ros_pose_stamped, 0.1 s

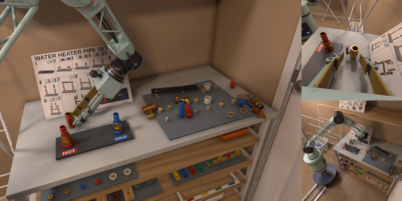R 695 116 53, -52 53 -67, 72 69 0, 68. Base. Camera 136 -496 623, 76 35 -55, 40 -92 -4
pose: {position: {x: 0.6948, y: 0.1161, z: 0.0526}, orientation: {x: -0.358, y: -0.840, z: -0.158, w: 0.376}}
gripper: {position: 0.0684}
base: {forward: 0.0000, left: 0.0000, turn_left: 0.000}

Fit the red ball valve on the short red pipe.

pose: {position: {x: 0.6859, y: 0.1256, z: 0.0411}, orientation: {x: -0.360, y: -0.841, z: -0.160, w: 0.371}}
base: {forward: -0.0001, left: -0.0001, turn_left: 0.000}
